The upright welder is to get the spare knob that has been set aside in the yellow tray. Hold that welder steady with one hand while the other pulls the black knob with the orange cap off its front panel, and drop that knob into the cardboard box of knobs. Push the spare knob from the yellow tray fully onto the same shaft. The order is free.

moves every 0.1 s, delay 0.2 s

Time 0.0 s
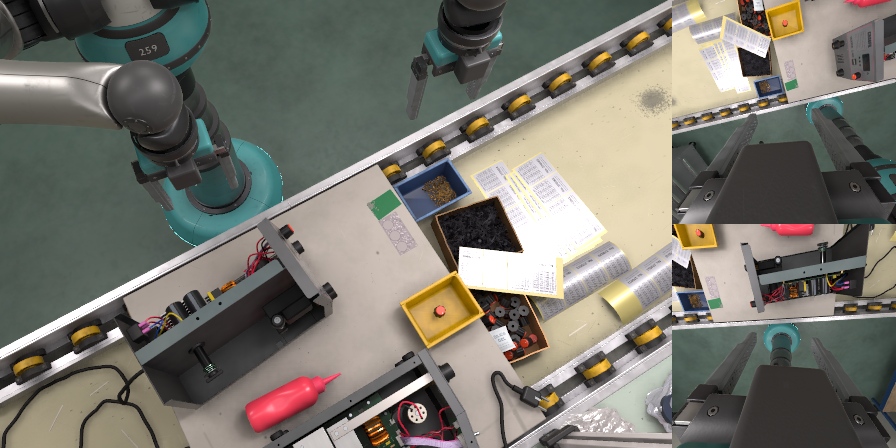C570 R452673325500600500407500462080e386626336 L533665355499600499407499463080e511623416

hold
R500502500 L500502500
R500507500e500507500 L500508500e500507500
R500515500e500515500 L500515500e500516500
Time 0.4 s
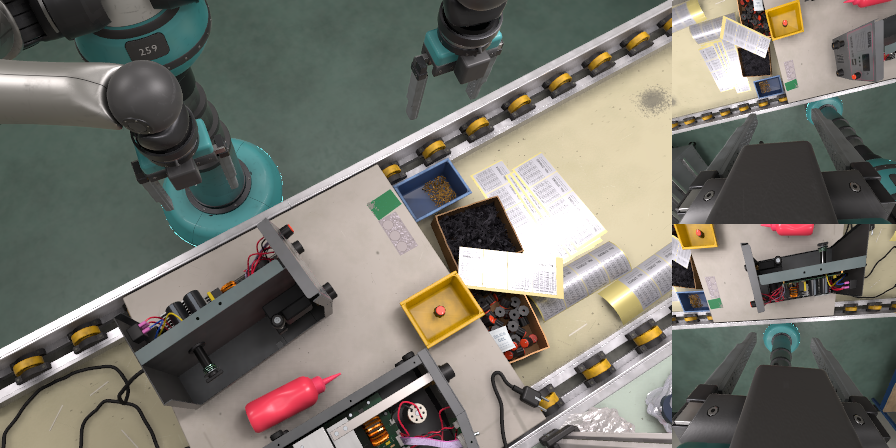C570 R452673325500600500407500462080e386626336 L533665355499600499407499463080e511623416

R500521500e500521500 L500521500e500521500
R500525500e499523499 L501525500e501522501
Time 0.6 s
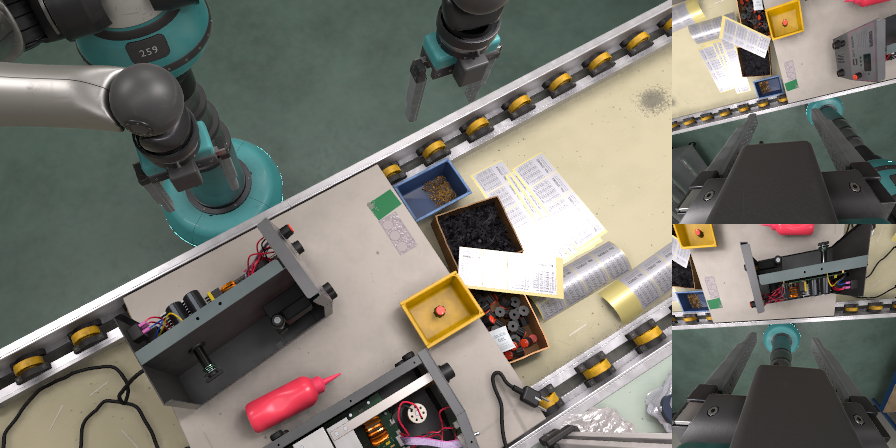C570 R452676325500600500407500462080e386627336 L533667355499600499407499463080e511624416

R500525500e499522499 L500525500e501522501
R500522500e500521500 L500522500e501521501
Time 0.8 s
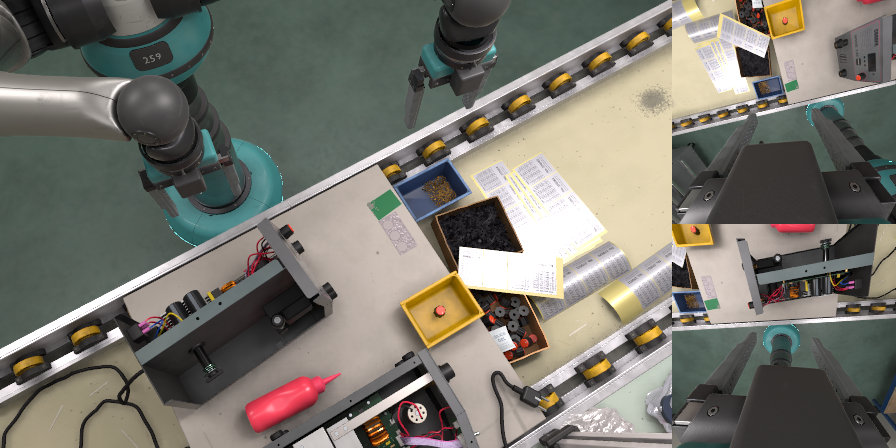C570 R452679325499600500407500462080e386631336 L533671355499600499407499463080e512629416

R500520500e500520500 L500519500e500520500
R500519500e500520500 L500519500e500520500
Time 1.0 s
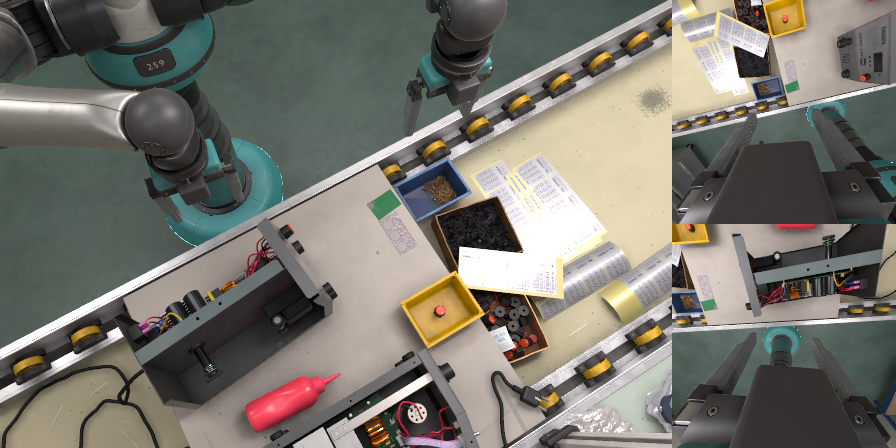C570 R452685325500600500407500462080e386636336 L533677355499600499407499463080e512634417

R500521500e500521500 L500521500e500520500
R500521500e500521500 L500521500e500521500
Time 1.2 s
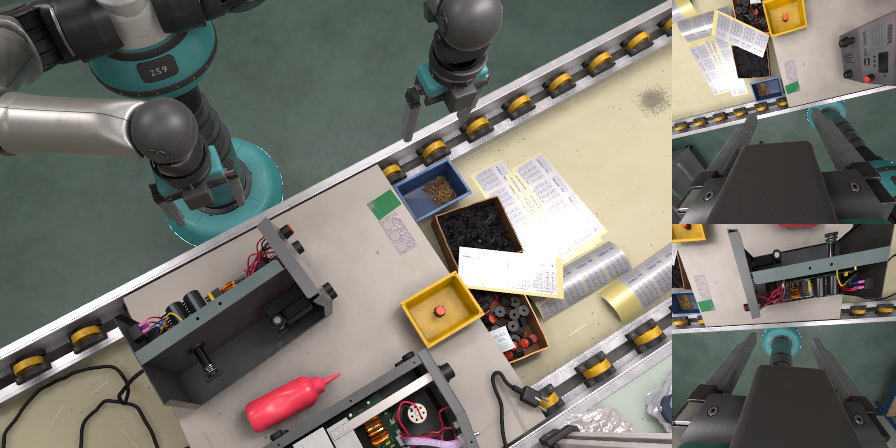C570 R452691325500600500407500462080e386641336 L533682355499600499407499463080e512638417

R500520500e500521500 L500520500e500521500
R500519500e500520500 L500519500e500520500
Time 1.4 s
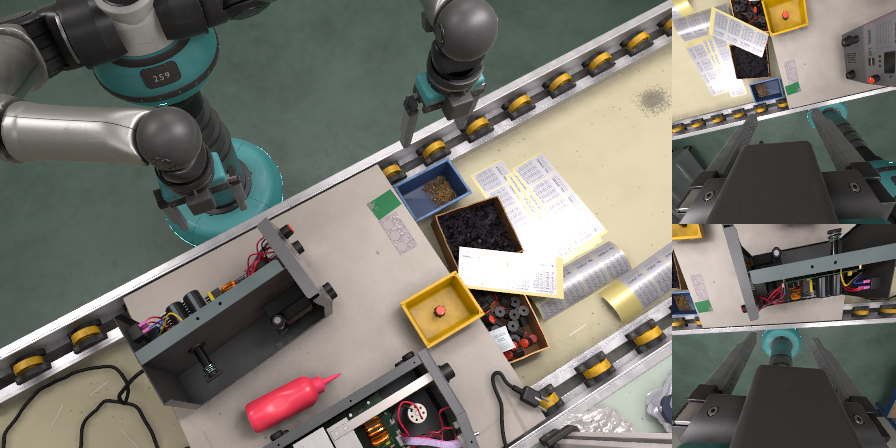C570 R452695325500600500407500462080e386645336 L534687355499600499407499463080e512643417

R500518500e500519500 L500518500e499519500
R500514500e501518502 L500514500e498518498
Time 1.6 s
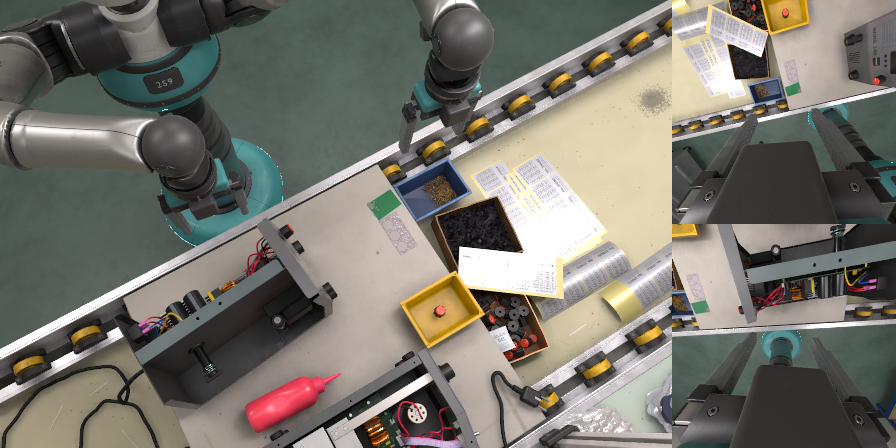C570 R452700325500600500407500462080e386650336 L534691355499600499407499463080e512647417

R500507500e501511502 L500507500e498512498
hold
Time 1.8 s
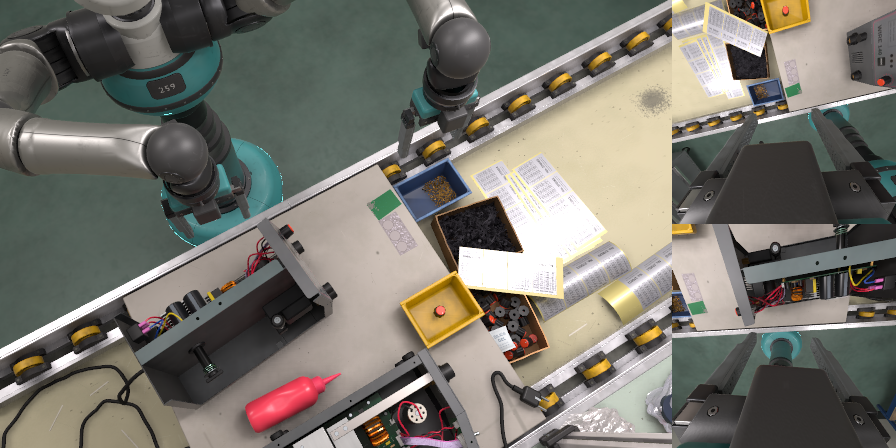C570 R452703325500600500407500462080e386654336 L534695355499600499407499463080e512652417

hold
R500501500
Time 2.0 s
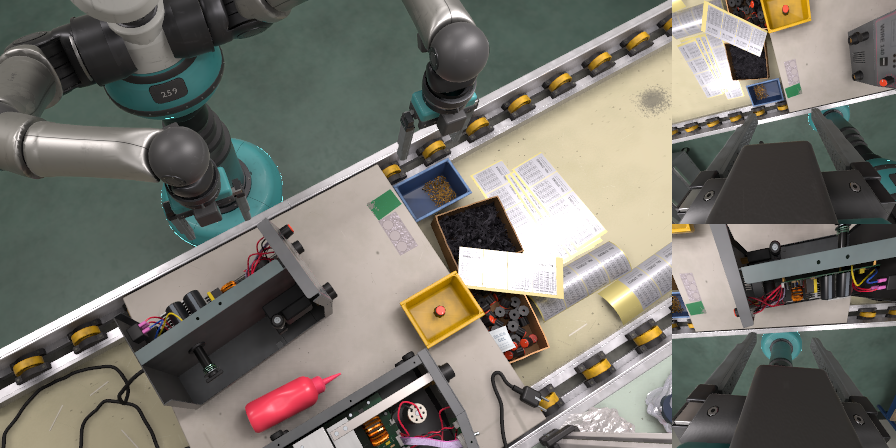C570 R452704324500600500407500463080e386657336 L534696355499600499407499463080e511655416

L500502500
R500501500500500500464 L500501500500500500464
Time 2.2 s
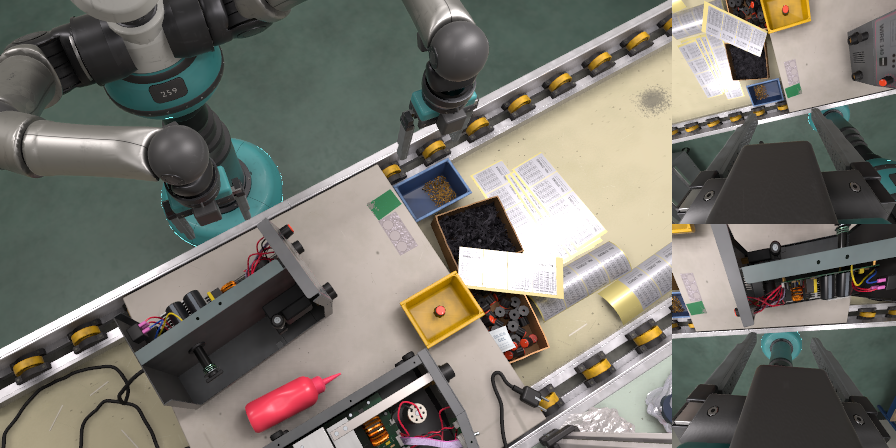C570 R452704325500600500407500462080e386657337 L533696355499600499407499463080e511654416

L498502500499500501500
R502500500499499499500 L495504499498499502500
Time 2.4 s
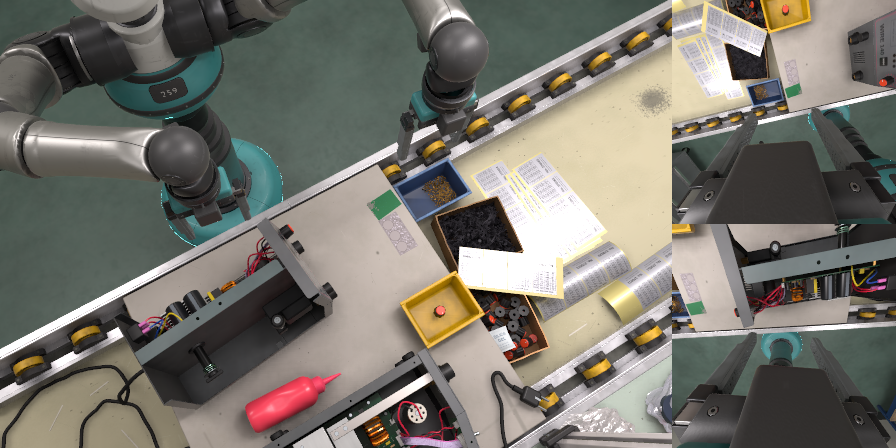C570 R452704325500600500407500462080e386657336 L533696355499600499407499463080e511654416

R504500500498499498500 L490507497496498505500
R506500500498498497500 L484511495493497508500
